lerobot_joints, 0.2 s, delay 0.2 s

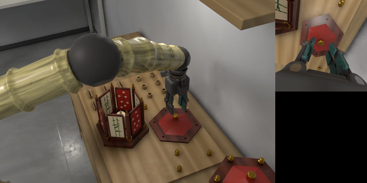R joints 115 29 33 78 -54 -57 -51, 887 -307 126, 0 0 -100, 97 -23 0, 44. Torso joints 642. Base. Camera 274 -974 974, 41 64 -65, 81 -58 -5
{"j1.pos": 115.5, "j2.pos": 29.3, "j3.pos": 33.2, "j4.pos": 77.9, "j5.pos": -53.5, "j6.pos": -56.9, "j7.pos": -50.6, "grip.pos": 39, "t1.pos": 642.0, "forward.pos": 0.0, "left.pos": 0.0, "turn_left.pos": 0.0}

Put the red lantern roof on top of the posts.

{"j1.pos": 113.2, "j2.pos": 29.0, "j3.pos": 33.0, "j4.pos": 77.3, "j5.pos": -54.1, "j6.pos": -55.0, "j7.pos": -50.5, "grip.pos": 34, "t1.pos": 641.5, "forward.pos": 0.0, "left.pos": 0.0, "turn_left.pos": 0.0}
